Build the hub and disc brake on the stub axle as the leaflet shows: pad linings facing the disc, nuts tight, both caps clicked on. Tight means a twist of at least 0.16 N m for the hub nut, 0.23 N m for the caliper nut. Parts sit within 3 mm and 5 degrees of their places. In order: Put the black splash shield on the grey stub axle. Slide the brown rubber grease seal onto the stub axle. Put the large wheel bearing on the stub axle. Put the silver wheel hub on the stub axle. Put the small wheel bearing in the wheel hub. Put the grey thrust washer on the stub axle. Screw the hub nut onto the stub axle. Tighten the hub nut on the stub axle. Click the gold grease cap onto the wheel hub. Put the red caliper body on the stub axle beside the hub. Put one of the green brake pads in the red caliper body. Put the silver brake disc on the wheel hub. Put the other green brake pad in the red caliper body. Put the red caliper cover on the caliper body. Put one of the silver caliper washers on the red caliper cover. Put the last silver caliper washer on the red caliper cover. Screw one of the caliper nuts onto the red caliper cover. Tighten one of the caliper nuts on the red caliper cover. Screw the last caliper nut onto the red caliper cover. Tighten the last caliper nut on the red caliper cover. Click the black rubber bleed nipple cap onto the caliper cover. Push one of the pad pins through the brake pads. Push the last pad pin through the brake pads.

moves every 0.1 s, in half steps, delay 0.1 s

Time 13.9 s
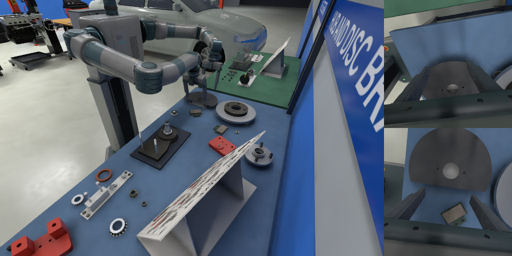C538 R511637498512597520588500452110e461567411 L533637538488597479588500452090e518566634

L496496499
hold
hold
R499518502 L499520502
R501538503 L503540503e502510494
R501556504502500501500 L503558503
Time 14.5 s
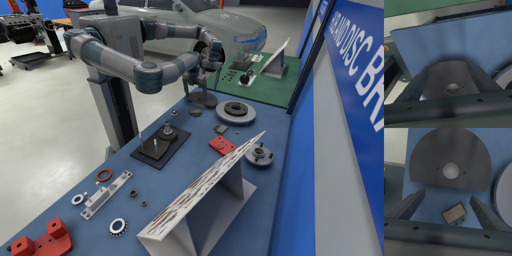C538 R511638498512597520588500452110e461568411 L533638538488597479588500452090e518567634

R501560503 L501560503
R499552502 L498552499
R497540501 L496538499
R501524504 L495524494
R501512509 L494512492
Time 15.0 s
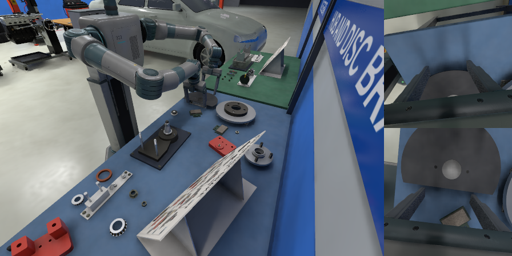C538 R512648499511597521588500452110e460575412 L534648539488597479588500452090e518570634

R505504512 L492504487
R504500514 L490500486
R505496512 L490496486
R505496512 L490496486
R507494513 L488494484500500500500
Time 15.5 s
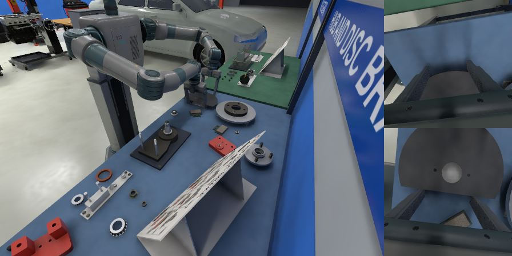C538 R512650500511597521588500452110e462575414 L533649537489597480588500452090e519571632

R506494514 L489494482
hold
hold
R505494516
hold
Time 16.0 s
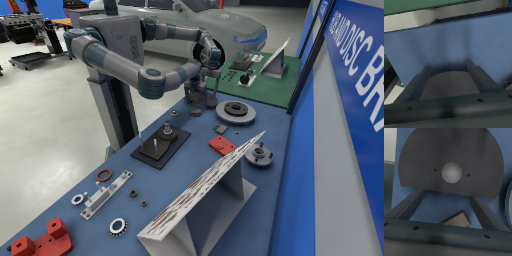C538 R513650500510598519588500452110e462575415 L533649537490598481588500452090e519571631

hold
R505478516 L487478481
R504460514 L486460479495502503500
R497434501 L479436466
R490416484 L471420451
R479408460e476444449 L460412427
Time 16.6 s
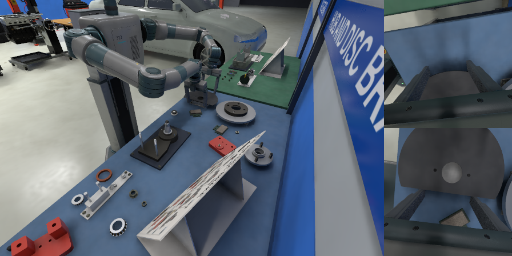C538 R512644499510598519588500452110e462571413 L533644536490598481588500452090e520568630

R469410438 L450412405
R461420423 L442422390e548480414
R456430413 L437432380
R453438408 L434440375
R453446403 L434448370
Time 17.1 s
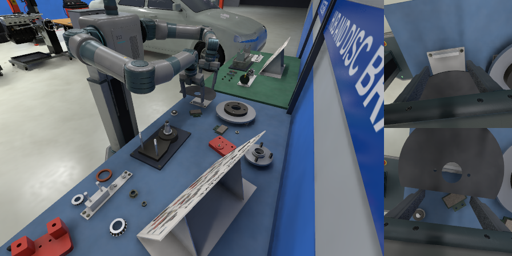C538 R505630484510598519588500452110e451561397 L525630521490598482588500452091e528564616

R451452401 L432454368
R450458398 L431458365
R448464398 L429462365
R448466398 L429466365e526492364
R449472396 L429472365e519490359
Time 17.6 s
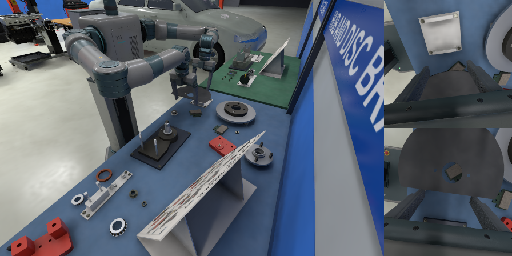C538 R494622462510598519588500453110e432557381 L514622499490598482588501452091e535563591

R449474396e392490437 L430474363
R449478396e390488443 L430478363
R449480396 L430480363
R448486398 L429484365
R449488396 L429488365
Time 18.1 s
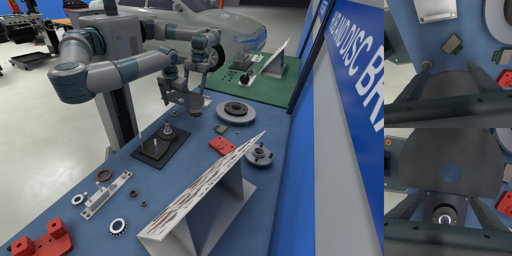C538 R483619438510598519588500453110e409555369 L503619475489598482588501452091e536561565

R449492396 L429492365493500502500
R450498398 L431498365
R451512401 L432510368
R455530410e409510484 L436526377
R469558440 L450556407
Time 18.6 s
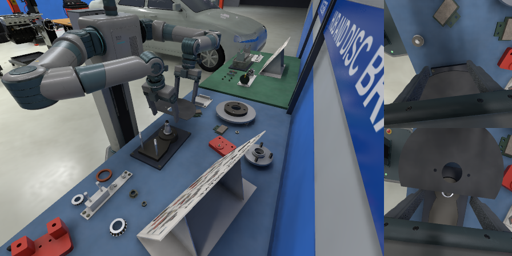C538 R472619415510597520588500453110e387556363 L492620452489598483588501452091e530561540

R484584472 L466582441
R497594501 L479592468
R506590514 L486588483
R507570519 L488570486
R507550519 L487550488
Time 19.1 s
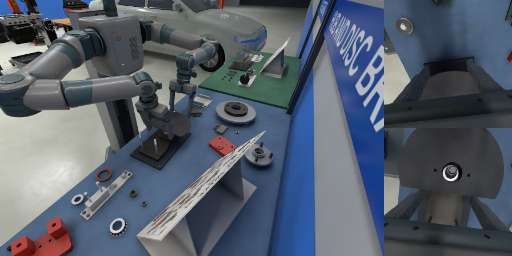C538 R468636407510598519588500453110e382563363 L488636444489598483588501452091e527572535

R505530518 L486526485
L487510488
hold
hold
hold
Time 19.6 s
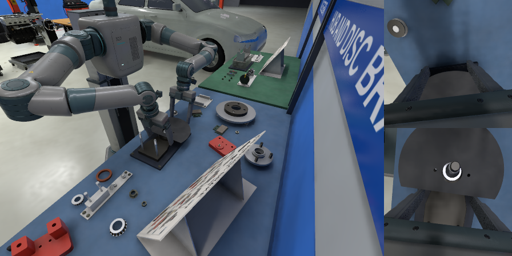C538 R468641407510598519588500453110e382565363 L488641444489598482588501452091e527575535

R508494521 L491494489
R509496524 L492494491
R511498524 L492496491
R511500524 L492498491493502502500
R510502522 L491502489
R508506521 L489504488
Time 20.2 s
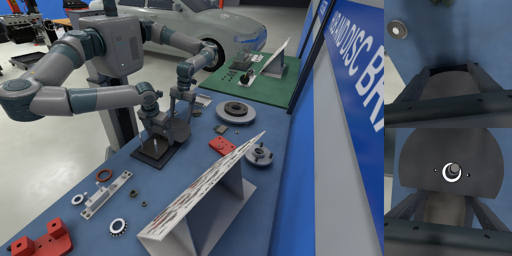C538 R468642408510598519588500452110e383565364 L488642445489598482588501452091e527575536

R507508519 L489506488
R507510519 L487508488
R507510519 L487508488
R507510519 L487508488
L490504486
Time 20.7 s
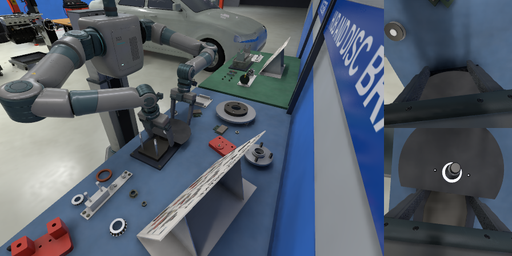C538 R468645408511598519588500452110e383566364 L488645445489598482587501451091e527577536

hold
hold
hold
hold
R506494514 L490492493
R503494509 L492492498
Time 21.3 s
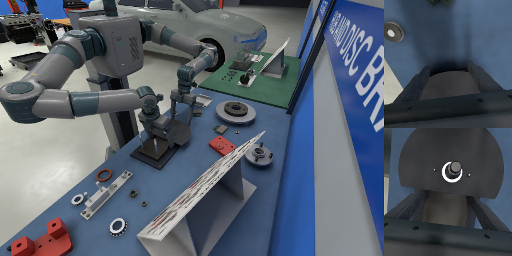C538 R468646408511598519588500452110e383567364 L489646445489598482587501451091e527578536

R499494504 L497492503
R495494496 L501494511496500501500
R491492489 L505492516
R490488484 L508486521
R492470487 L509470519
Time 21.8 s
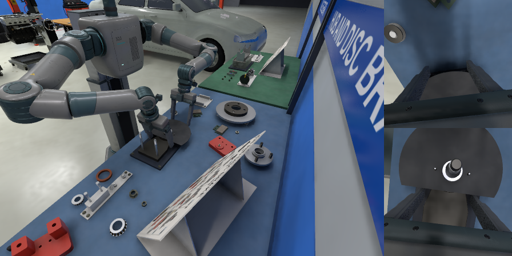C538 R467645407511597521588500452110e381566363 L489645447488597480587500451090e528578539

R494448494500502500500 L507450519
R491418495497506501500 L515436538503500499500
R482398497496510505500 L527430567505500497500
R459388489494516506500 L540432599508500496500
R433396481493520508466 L548436620510500495500
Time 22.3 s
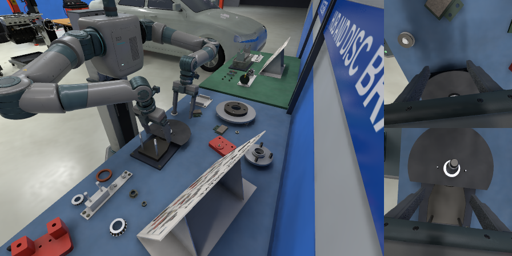C538 R465631405511598519586501448110e378561363 L493634455490598481587500452090e532571547

R400430471493524510500e417460497 L553440632513500493500
R378468462492526512500 L554444636514500494500
R366504452492528512500 L556446637515500492500
R367522442490530512500 L556448637515500492500e512446609
R374534427490530512500 L555448639515500492500
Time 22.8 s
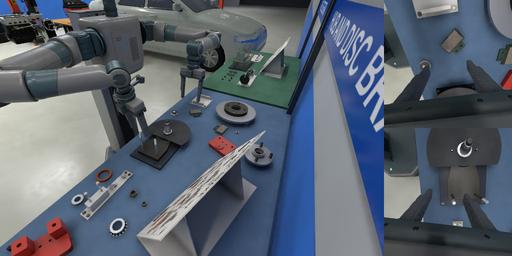C538 R443624397507599512575503434076e357556364 L504623480494599489588500452090e536561568

R385536414488530511500 L557448639514500494500
R400536397489528509500 L554450634514500494500
R414536387489528509500 L552452627512500495500
R426536382489526509500 L546458613512500495500
R437538386489522507500 L539464596509500497500
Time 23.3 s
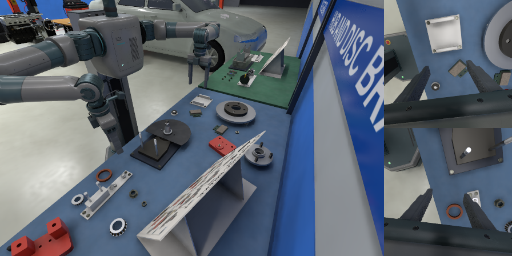C538 R423631378503600505560502420076e337557369 L515614505499600497588500452090e536553590

R448538400492518506500 L529472574
R459538418492514504500 L521478555
R471538445 L513486533503500499500
R482534469496506501500
R493524487
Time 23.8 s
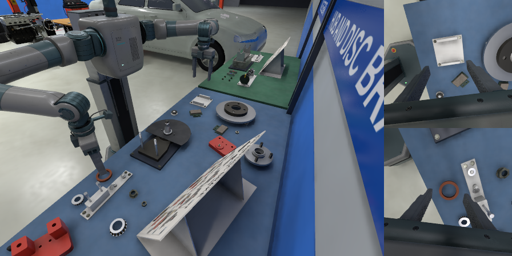C538 R415639362500600501553501415076e332557371 L519610515500600500587500452090e534551599

hold
hold
hold
R499498504
hold
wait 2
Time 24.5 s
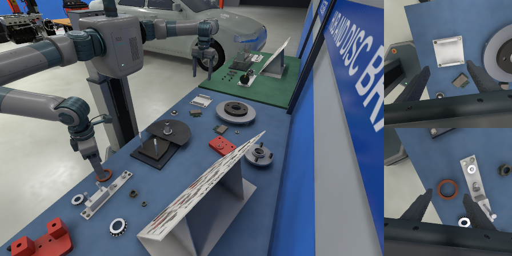C538 R415641361500600500552500415076e331557371 L519610516500600500587500452090e534551599

R501496504 L501500504
L500500506
hold
R501496504
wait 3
R499514502e512494495
